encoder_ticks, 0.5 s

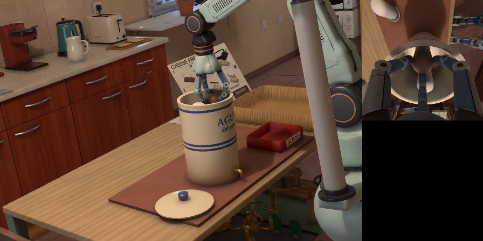R joints -6 10 100 -4 62 -142, 445 35 280, 1 -4 -100, -86 51 -3, 43, tips 0 -31 146, 26 16 146, -22 13 145. Torso joints 270. Base. Camera -758 1313 814, 69 -65 -32, -71 -69 -13
1980,2157,3190,2007,2751,435,43,0,-31,146,26,16,146,-22,13,145,270,0,0,2048

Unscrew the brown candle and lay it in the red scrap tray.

1980,2152,3184,2008,2762,434,24,0,-13,139,4,1,135,-3,2,136,270,0,0,2048
